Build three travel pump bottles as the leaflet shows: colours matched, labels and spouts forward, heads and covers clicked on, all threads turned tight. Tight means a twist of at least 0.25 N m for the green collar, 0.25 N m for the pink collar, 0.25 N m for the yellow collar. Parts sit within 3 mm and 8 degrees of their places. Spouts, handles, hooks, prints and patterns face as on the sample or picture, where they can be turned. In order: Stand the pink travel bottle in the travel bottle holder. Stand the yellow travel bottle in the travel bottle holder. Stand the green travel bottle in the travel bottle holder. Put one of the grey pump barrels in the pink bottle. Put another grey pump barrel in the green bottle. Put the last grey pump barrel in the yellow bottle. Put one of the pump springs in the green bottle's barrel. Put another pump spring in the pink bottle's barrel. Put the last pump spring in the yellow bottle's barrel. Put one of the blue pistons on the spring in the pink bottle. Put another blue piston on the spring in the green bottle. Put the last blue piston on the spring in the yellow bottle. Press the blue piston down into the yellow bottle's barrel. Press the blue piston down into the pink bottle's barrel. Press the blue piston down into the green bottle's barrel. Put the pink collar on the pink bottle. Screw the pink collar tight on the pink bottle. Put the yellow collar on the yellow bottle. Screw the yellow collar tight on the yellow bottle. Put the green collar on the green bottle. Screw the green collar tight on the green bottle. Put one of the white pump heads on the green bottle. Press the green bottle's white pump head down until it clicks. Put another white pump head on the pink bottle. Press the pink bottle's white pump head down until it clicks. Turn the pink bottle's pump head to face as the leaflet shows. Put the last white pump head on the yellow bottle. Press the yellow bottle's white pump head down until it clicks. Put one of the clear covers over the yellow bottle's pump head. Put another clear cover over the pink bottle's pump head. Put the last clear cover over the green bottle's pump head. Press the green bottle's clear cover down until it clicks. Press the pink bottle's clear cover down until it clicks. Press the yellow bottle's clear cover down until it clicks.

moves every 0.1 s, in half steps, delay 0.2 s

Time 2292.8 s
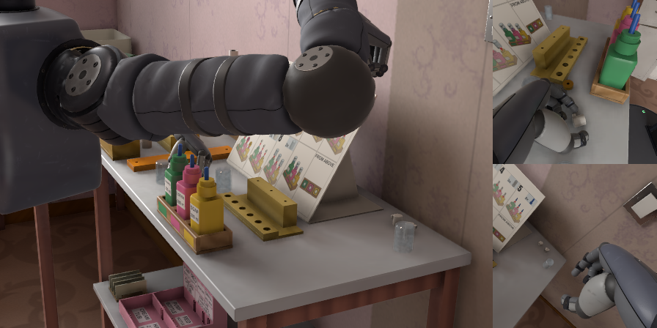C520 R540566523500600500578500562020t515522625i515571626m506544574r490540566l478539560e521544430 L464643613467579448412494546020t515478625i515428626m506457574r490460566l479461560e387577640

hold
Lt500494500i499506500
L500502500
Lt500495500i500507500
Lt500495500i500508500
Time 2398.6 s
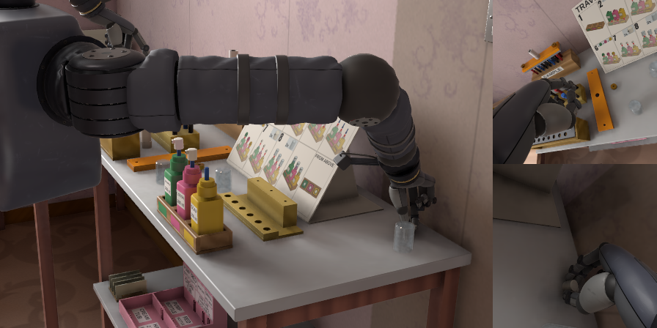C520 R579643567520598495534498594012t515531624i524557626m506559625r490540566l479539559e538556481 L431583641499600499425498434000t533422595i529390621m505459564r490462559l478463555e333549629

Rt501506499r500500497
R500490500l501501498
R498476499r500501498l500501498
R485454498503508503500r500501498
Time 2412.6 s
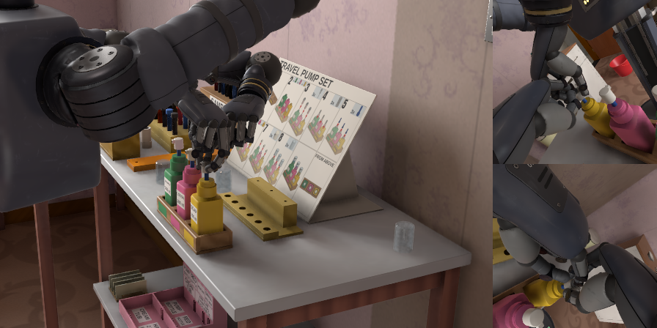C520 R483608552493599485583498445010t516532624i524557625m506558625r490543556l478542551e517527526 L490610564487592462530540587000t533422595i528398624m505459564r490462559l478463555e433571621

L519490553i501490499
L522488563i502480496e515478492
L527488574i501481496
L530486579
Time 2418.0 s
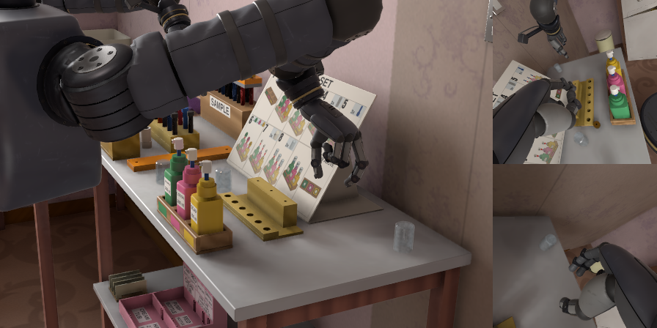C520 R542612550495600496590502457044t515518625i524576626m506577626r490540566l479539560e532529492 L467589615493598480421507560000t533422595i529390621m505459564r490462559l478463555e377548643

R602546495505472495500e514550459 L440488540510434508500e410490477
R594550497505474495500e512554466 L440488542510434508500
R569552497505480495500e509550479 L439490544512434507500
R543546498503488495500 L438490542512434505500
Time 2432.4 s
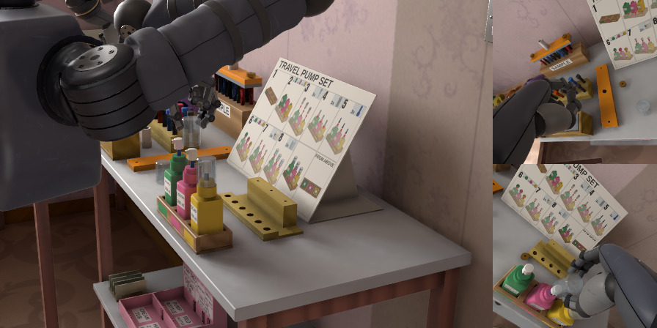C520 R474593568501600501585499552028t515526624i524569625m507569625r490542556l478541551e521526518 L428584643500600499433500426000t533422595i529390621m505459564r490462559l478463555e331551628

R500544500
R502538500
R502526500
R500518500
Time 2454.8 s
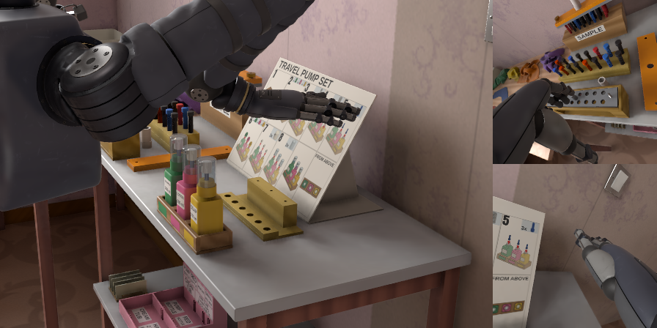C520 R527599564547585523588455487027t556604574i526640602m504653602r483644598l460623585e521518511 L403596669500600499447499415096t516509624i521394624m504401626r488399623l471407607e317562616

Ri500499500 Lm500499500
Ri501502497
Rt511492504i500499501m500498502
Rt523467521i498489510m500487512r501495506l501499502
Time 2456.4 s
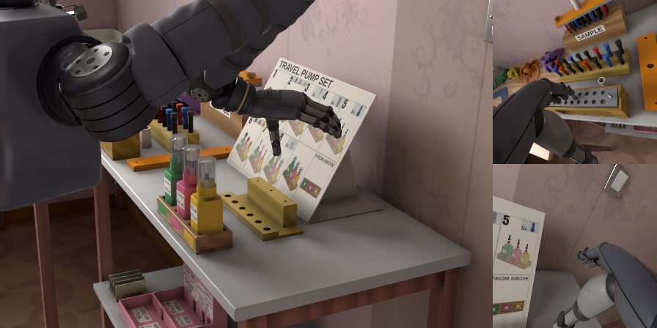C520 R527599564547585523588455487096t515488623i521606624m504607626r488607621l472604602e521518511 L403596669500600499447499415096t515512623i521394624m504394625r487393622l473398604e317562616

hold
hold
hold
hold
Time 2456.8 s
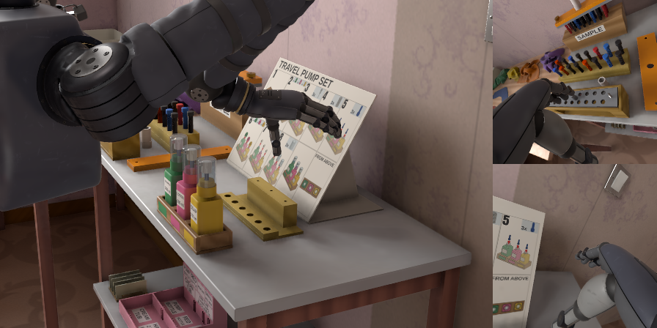C520 R527599564547585523588455487096t515488623i521606624m504607626r488607621l472604602e521518511 L403596669500600499447499415096t515512623i521394624m504394625r487393622l473398604e317562616

done
